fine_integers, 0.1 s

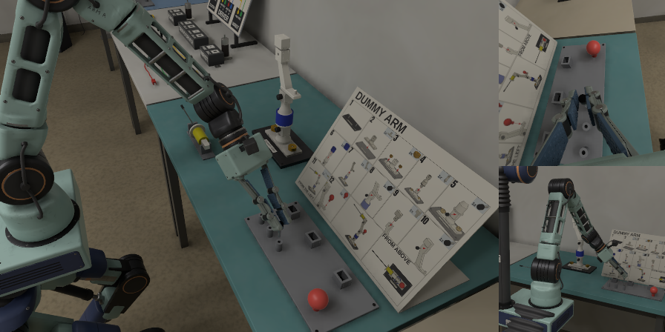R 492 -217 102, 24 -66 -71, -95 -32 -2, 14. Base. Camera 203 -707 716, 32 70 -64, 91 -41 0
49205,-21684,10196,20741,-15107,8716,1427,0,0,0

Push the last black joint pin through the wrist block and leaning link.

50009,-19185,12725,20392,-16693,9285,796,7,7,1
